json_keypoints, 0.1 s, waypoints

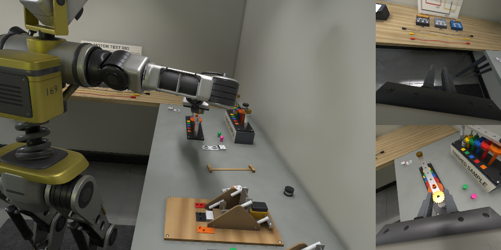R 489 -398 137, 77 -1 -64, 0 -100 0, 27. L 476 350 253, 79 3 -62, 3 -100 0, 17. Base. Camera -683 -571 535, 91 17 -37, 22 -97 10
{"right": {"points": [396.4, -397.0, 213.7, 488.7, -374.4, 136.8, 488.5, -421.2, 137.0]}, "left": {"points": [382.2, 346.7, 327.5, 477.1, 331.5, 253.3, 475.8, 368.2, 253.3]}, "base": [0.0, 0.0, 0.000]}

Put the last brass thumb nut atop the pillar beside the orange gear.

{"right": {"points": [392.9, -397.4, 196.2, 484.8, -388.7, 118.9, 484.6, -408.7, 118.9]}, "left": {"points": [383.1, 346.9, 326.7, 478.0, 331.7, 252.6, 476.7, 368.4, 252.5]}}
